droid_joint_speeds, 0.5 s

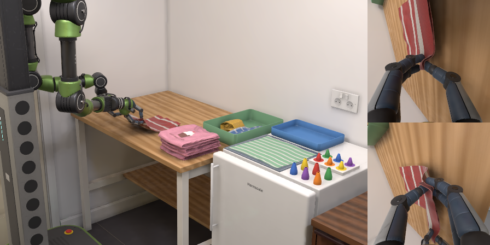R joints -37 -12 90 -89 -40 -86, 508 -67 81, 64 -8 -76, -77 1 -64, 0, tips 0 -6 145, 12 2 147, -12 4 147. L joints -16 -9 99 0 -81 2, 506 103 73, 73 -18 -66, -64 16 -75, 0, tips 0 -6 141, 12 -16 147, -12 -23 145. Torso joints 746. Base. Camera -856 -2229 956, 57 75 -33, 80 -61 0

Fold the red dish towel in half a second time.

[-0.21, -0.07, -0.22, -0.29, -0.23, 0.44, 1.00, 0.000, 0.000, 0.000, 0.000, 0.000, 0.000, 0.000, 0.000, 0.000, -0.08, -0.15, -0.09, -0.01, 0.24, 0.08, 1.00, 0.000, 0.000, 0.000, 0.000, 0.000, 0.000, 0.000, 0.000, 0.000, 0.000, 0.000, 0.000, 0.000]
